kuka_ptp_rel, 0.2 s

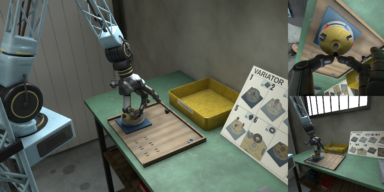R joints 5 21 -9 139 -34 19 13, 479 -162 75, 4 -25 -97, 100 10 1, 10, tips 0 -18 158, 30 108 169, 0 14 160, -30 109 168. Torso joints 465. Camera -338 -911 759, 66 58 -48, 62 -78 -9

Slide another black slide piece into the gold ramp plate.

PTP_REL {A1 -0.32, A2 0.35, A3 -0.38, A4 0.18, A5 -0.35, A6 -0.53, A7 0.42}
GRIP(0.0)
SET_index({index_x 0.0, index_y 1.2, index_z -0.4})
SET_ring({ring_x 0.0, ring_y 0.9, ring_z -0.5})
